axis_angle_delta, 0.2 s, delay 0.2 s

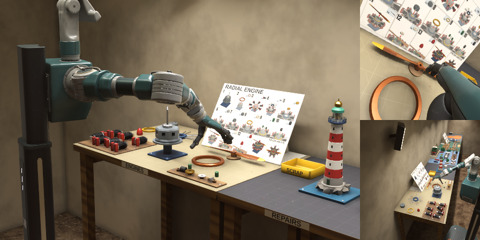R 532 -226 870, 0 -3 -100, 100 3 0, 96, tips 15 -33 110, 21 126 110, 4 127 111, -13 127 108, -30 123 86. Base. Camera -531 -1959 1433, 46 86 -22, 88 -47 0

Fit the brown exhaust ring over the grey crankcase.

position: 0.5 0.4 -4.1; rotation: 0.05 0.88 0.47 0.1; thumb: 0.0 0.0 0.0; index: 0.0 0.0 0.0; middle: 0.0 0.1 0.0; ring: 0.0 0.0 0.0; little: 0.0 0.0 0.0
base: 0.0 0.0 0.0
